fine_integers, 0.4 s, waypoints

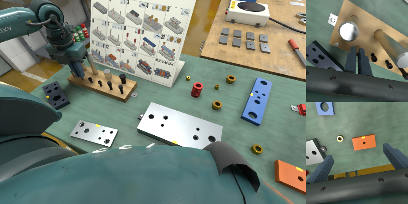R 346 -261 181, 1 0 -100, 0 -100 0, 110. L 362 459 54, 0 0 -100, 26 -96 0, 6. Base. Head 24 52. Camera 98 31 411, 56 25 -79, 41 -91 0
34618,-26100,18063,31388,16,79,11000,36182,45882,5438,-31099,-4172,-19,632,0,0,0,4197,9091

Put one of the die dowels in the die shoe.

34616,-26101,18063,31389,15,79,11000,36116,44823,9873,-31096,-4171,-18,0,-18,-15,0,4198,9088
